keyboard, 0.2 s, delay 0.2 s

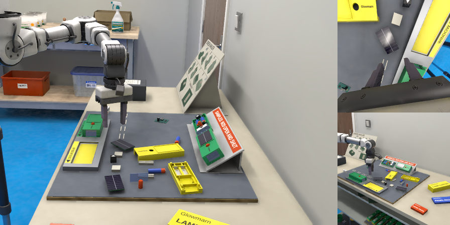R -159 441 1124, 0 100 0, -84 0 -55, 53. Base. Camera 1346, 2 33 94, 100 -5 0

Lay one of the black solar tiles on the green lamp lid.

> d7 f17 s7 q2
